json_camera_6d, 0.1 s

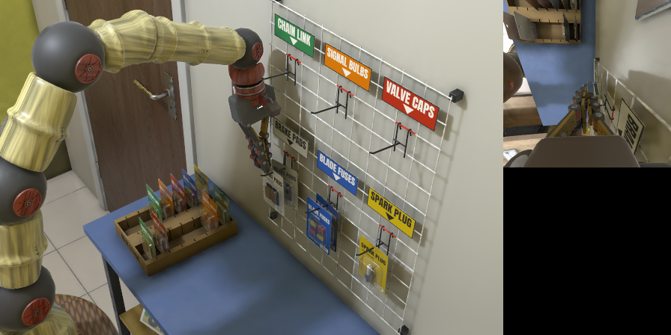R 27 -14 1481, 16 82 55, 79 -44 42, 0. Base. Camera 1249, -1 -77 -64
{"arm": {"position": [0.027, -0.014, 1.481], "rotation": [-0.589, -0.368, 0.720, 0.792, -0.441, 0.422], "gripper": 0.000}, "base": [0.000, 0.000, 0.000]}

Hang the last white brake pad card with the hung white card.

{"arm": {"position": [0.029, -0.016, 1.483], "rotation": [-0.584, -0.370, 0.722, 0.790, -0.464, 0.401], "gripper": 0.000}, "base": [0.000, 0.000, 0.000]}
